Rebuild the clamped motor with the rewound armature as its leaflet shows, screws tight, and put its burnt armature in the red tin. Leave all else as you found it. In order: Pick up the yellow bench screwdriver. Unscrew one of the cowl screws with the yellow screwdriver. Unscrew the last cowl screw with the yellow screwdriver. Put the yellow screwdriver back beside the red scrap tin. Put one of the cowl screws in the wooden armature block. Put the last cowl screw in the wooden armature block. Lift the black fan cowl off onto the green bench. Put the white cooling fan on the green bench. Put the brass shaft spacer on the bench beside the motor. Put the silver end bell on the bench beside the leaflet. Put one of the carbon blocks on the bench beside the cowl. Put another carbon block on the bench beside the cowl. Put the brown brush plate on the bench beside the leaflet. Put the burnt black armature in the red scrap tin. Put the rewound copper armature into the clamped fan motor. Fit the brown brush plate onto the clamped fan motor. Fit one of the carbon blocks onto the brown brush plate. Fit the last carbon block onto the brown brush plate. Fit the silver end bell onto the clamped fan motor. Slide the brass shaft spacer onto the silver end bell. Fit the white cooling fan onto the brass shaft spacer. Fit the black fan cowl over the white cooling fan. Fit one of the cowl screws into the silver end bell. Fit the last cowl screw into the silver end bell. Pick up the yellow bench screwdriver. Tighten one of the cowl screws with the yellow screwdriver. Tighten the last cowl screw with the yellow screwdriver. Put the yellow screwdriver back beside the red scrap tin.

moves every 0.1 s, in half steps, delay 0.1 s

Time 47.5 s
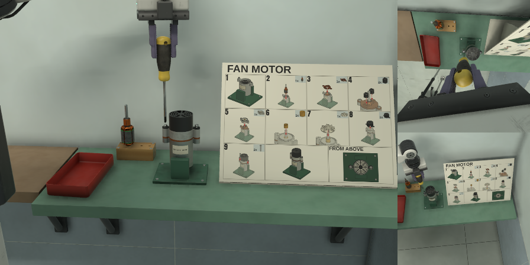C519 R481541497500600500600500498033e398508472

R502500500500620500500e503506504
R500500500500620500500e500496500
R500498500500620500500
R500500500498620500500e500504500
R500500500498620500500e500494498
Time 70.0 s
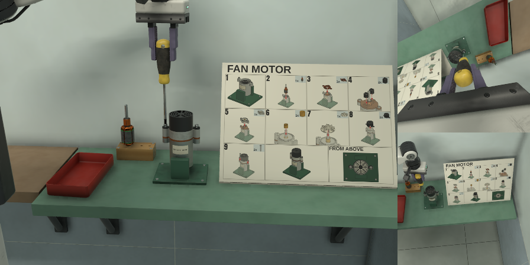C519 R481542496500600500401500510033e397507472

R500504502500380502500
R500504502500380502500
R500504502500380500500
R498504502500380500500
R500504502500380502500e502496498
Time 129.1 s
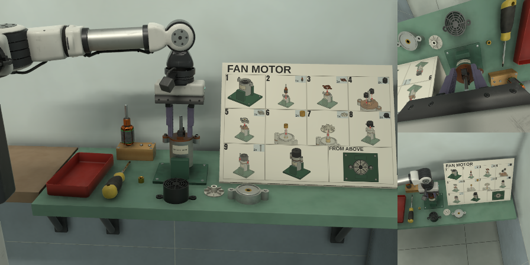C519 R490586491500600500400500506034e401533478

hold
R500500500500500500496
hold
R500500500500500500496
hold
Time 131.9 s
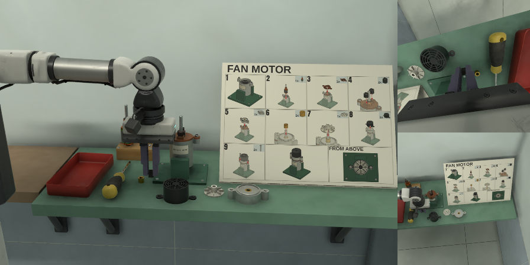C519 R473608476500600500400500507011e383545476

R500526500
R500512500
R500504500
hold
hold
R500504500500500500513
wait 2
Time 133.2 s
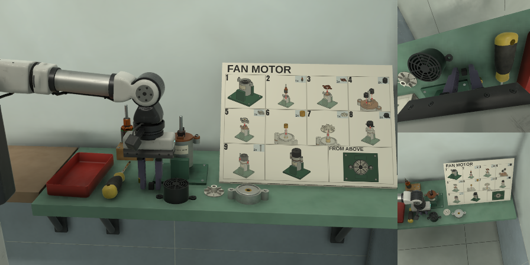C519 R473612476500600500400500506024e383546476

R500432502e496474501
R500412502
R503402504
R505396505
R508394511
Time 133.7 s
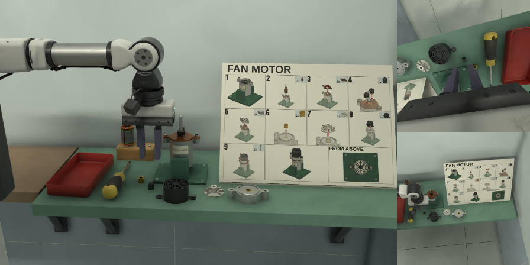C519 R474588477500600500400500506024e383534476

R510394514
R518404525
R527420540
R540446556
R551476573
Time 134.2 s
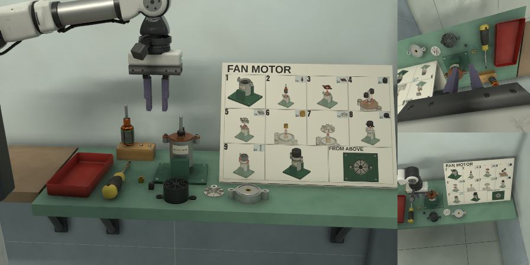C519 R480565486500600500400500507024e391522476

R553504576
R548524569
R535548551
R519574529
R508582511
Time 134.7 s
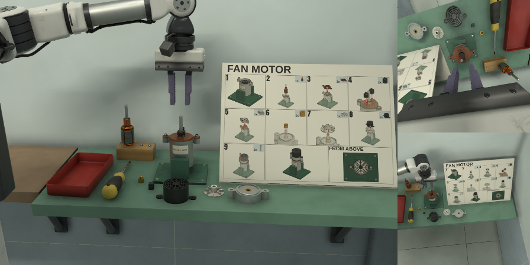C519 R491573501500600500400500506024e404526477

R502570502
R500550500
R500532500
R500520500
hold
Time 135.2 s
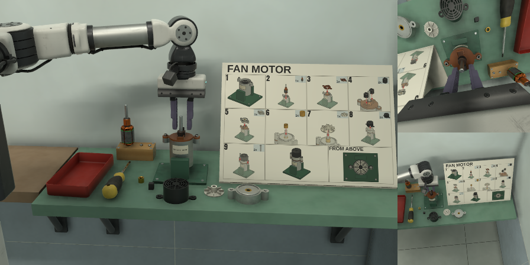C519 R491586501500600500400500507024e404532478

hold
R500498500500500500496
hold
R500500500
hold
R500500500500500500496
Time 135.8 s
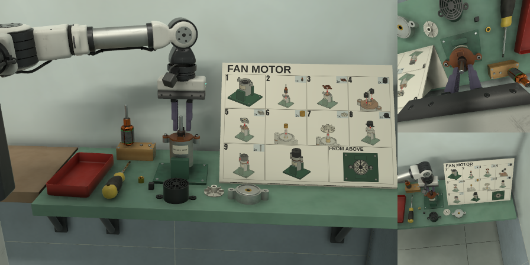C519 R491586501500600500400500506020e404533478

hold
R500500500500500500496
hold
R500500500500500500497
hold
R500500500500500500497
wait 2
R500474500
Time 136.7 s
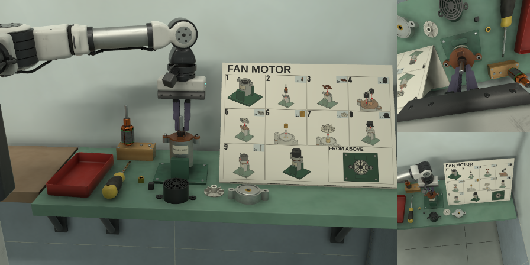C519 R491586501500600500400500506011e404533478

R498446498
R492424491e495470497
R487420480
R471440458
R455466436
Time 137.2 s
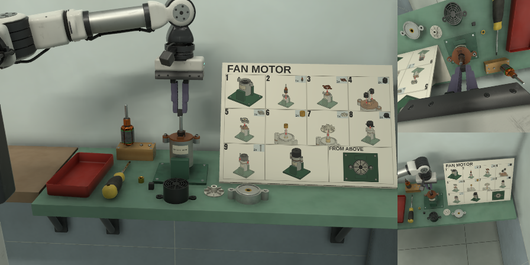C519 R489570498500600500400500507011e400525477

R445488424
R442500418
R445520422
R452542431
R463568447
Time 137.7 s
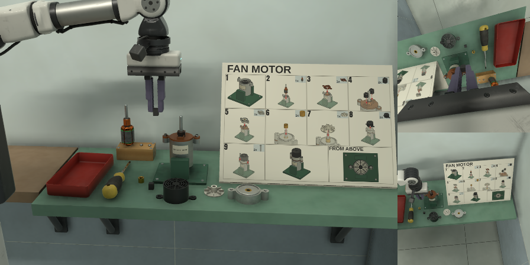C519 R474570478500600501400500507011e383526475

R473588462
R484598474
R489600484
R492602489
R495598493e498554498
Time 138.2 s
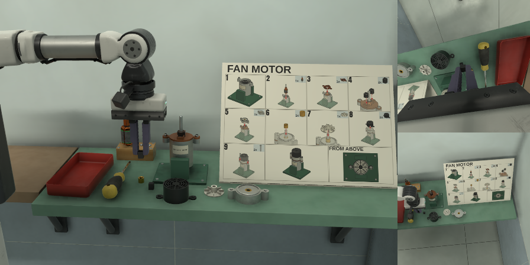C519 R469592470500600501400500506011e379535475

R499580496e498550498
R500560500
R500540500
R500524500
R500510500
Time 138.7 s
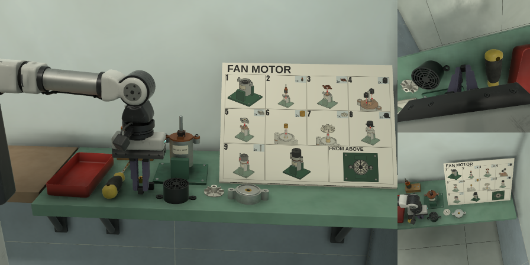C519 R468612469500600500400500506011e378547474

hold
R500504500
hold
R500504500500500500513
hold
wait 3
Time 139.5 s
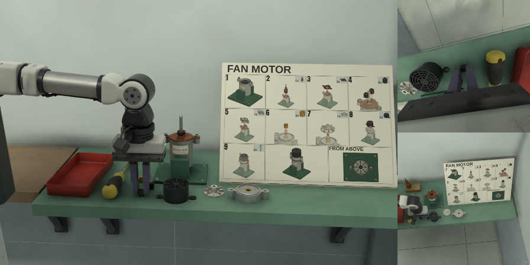C519 R468613469500600500400500506024e378547474

hold
R500494500
R500472500500498500500
R500446502500492500516
R501422504500468500500
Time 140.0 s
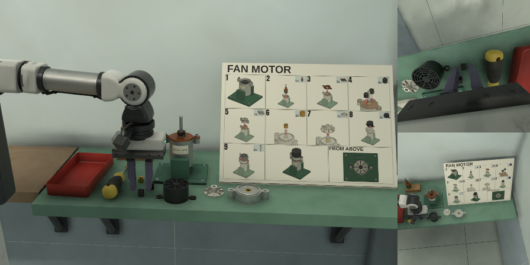C519 R468607470500600500400500504024e378544475

R503408506500446500532
R510400511500436500500
R515400516500432500528
R523404527500432500500
R531412540500432500500
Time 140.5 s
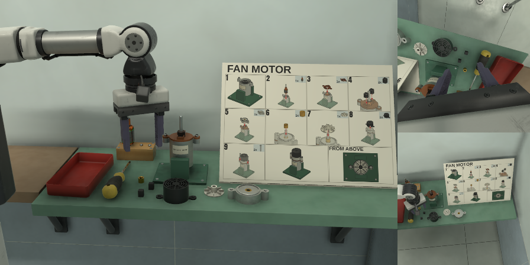C519 R472581473500600500414500449062e381530475

R544430556500432500500
R555452566500432500500
R561482573500434500500
R561512575500434500500
R549546561502434500500e554522507
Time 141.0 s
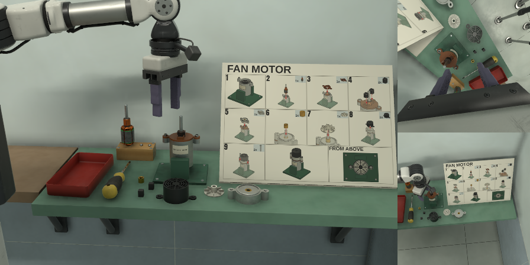C519 R484570488500600499455499411062e393522476

R533570543502440500500
R516574522502458500500
R505560507502478500500
R500542500502492500500
R500526500500498500496
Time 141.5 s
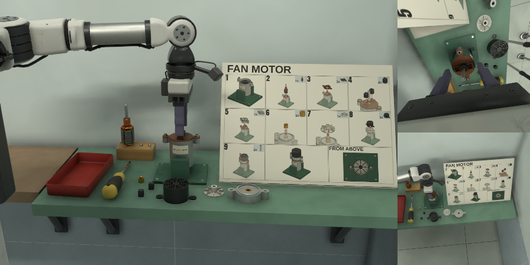C519 R491585496500600500494500400062e402529477

R500514500
hold
hold
R500500500500500500496
hold
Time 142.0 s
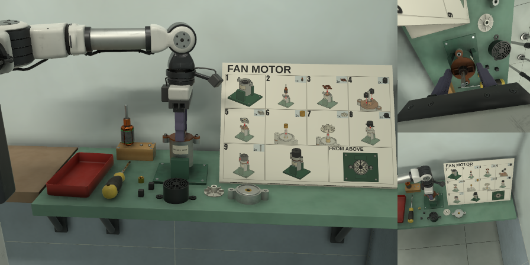C519 R491588496500600500494500400054e402531478

R500500500500500500496
hold
R500500500500500500496
hold
R500500500500500500496
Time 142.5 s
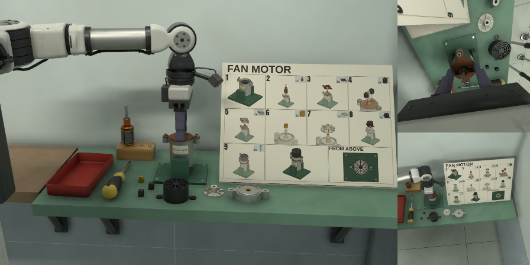C519 R491588496500600500494500400048e402531478

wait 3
R500470500
R500440500
R500418500
R504416497
R523428490
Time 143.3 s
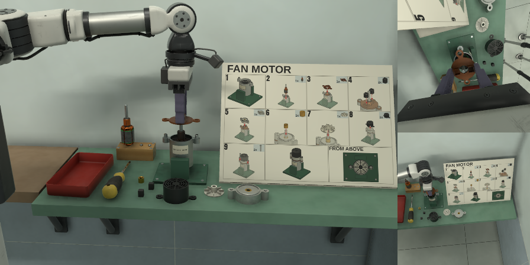C519 R491573496500600500494500400048e403523477

R547446480
R576466467
R596484458
R604496454502500500500
R604504454
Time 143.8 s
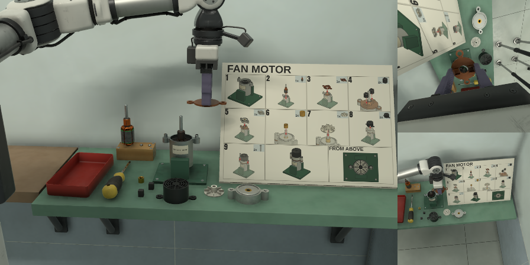C519 R511564487499600499494499400048e423519473

R604514454
R602522457
R598532457
R594542458
R589560463
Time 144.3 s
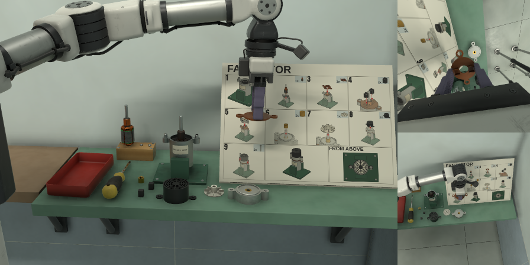C519 R538571475499600499494499400048e449522463

R580574467
R564586473
R551596479
R536606486
R525608490
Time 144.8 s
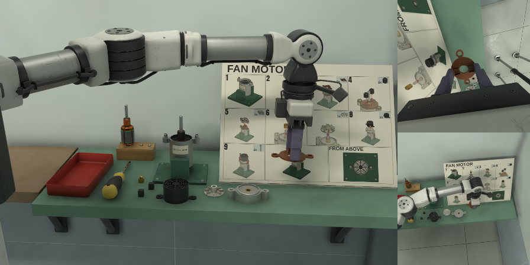C519 R554595467499600499494499400048e466535451

R512598496
R504578499
R500552500
R500530500
R500512500
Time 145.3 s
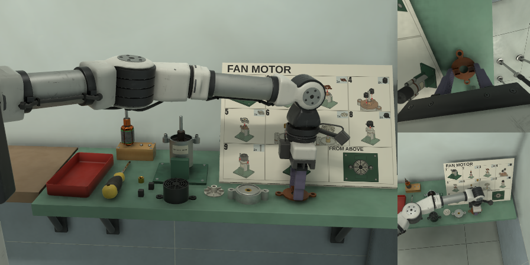C519 R556613467500600500494500400048e468544448

R500504500
hold
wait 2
R500500500502502500514
hold
R500502500500500500500
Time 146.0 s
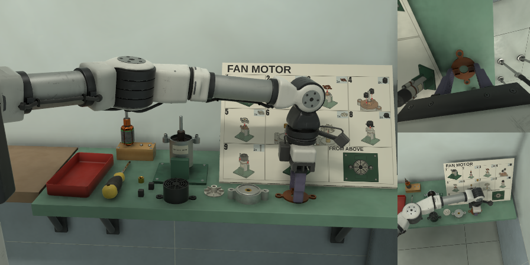C519 R556613467500600500493500400048e468544449

hold
hold
R500500500
R500494500
R500470500
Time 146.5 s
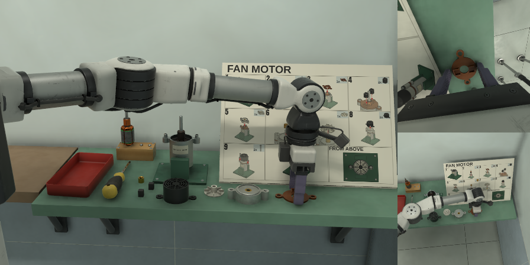C519 R556613467500600500493500400062e468545449

R498442502
R493414505
R485400507
R470396513
R455404520500500500496
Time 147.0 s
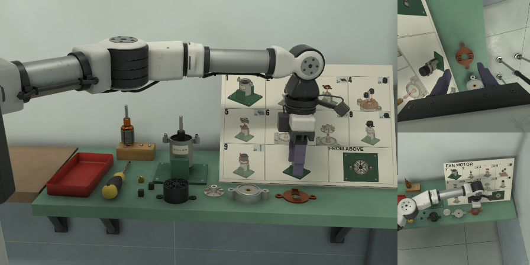C519 R553591468500600500493500400062e463533454

R438416529
R424428533
R413442537
R407456540
R404468542498500502496e410488541
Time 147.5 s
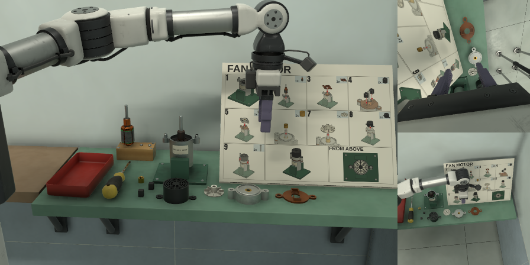C519 R532573477501600501493501400058e442522467

R400476545
R398486545498500500496
R398492545
R398498545498500502496
R402502543
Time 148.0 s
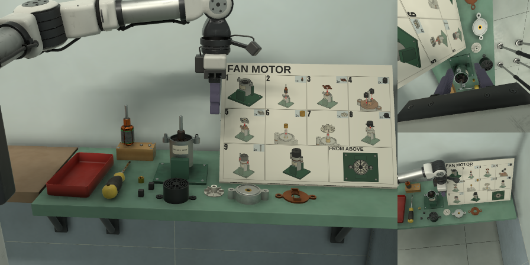C519 R505569490500600501493501400046e416521475

R415510536498500500496
R434520529
R462536516500500502496
R487546504
R500540500500500500496
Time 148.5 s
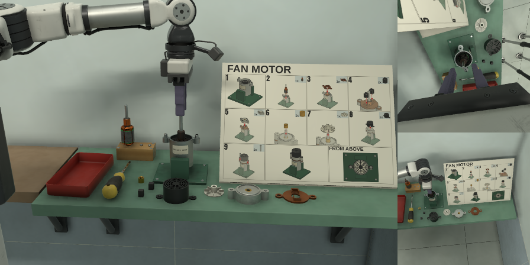C519 R491576496500600500493500400038e402524477

R500528500
R500512500500500500496
hold
R500500500500500500496
R500500500
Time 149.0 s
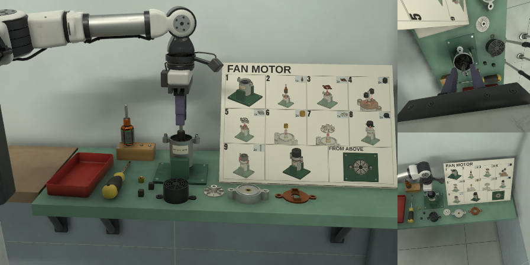C519 R491579496500600500493500400026e402526477

R500500500500500500496
hold
R500500500500500500496
hold
R500500500500500500496
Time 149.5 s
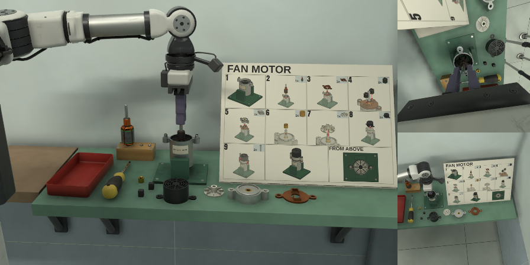C519 R490579496500600500493500400018e402526477

hold
R500500500500500500497
hold
R500500500500500500497
hold
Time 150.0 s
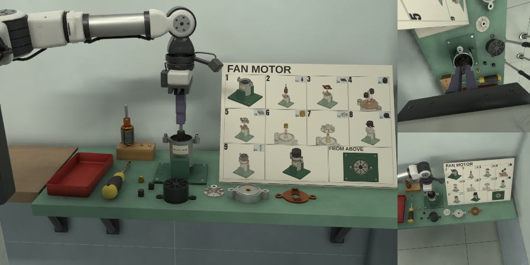C519 R490579496500600500493500400008e402526477

R500500500500500500497
hold
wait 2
R500472500
R500444500
R500422500
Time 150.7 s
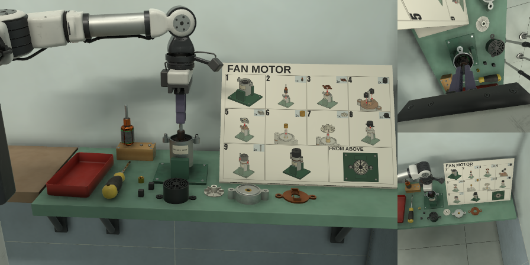C519 R490578496500600500493500400007e402525477

R500412500
R502408500
R500412500500498500500
R496424501502492500500
R488438502504482499500
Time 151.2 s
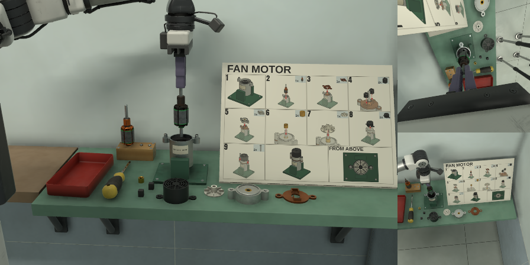C519 R490553496500600500494500400007e404512474

R460460501510456496500e456476493
R429476502517430493500
R405490501521410490500
R395496501520402485500
R392502499519398481500
